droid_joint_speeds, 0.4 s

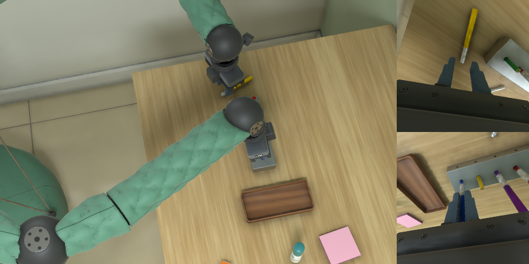R joints 85 -13 -87 56 -104 77 -150, 849 407 83, 20 16 -97, -64 77 0, 9. L joints 77 78 -83 110 85 -85 -85, 667 534 44, 0 0 -100, 89 -45 0, 30. Torso joints 565. Camera 1092 -206 1576, -25 35 -90, 86 51 -4

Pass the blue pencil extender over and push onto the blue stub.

[0.02, 0.01, 0.01, 0.02, 0.01, 0.01, 0.01, 1.00, 0.00, 0.00, 0.00, 0.00, 0.00, 0.00, 0.00, 0.73, 0.000]
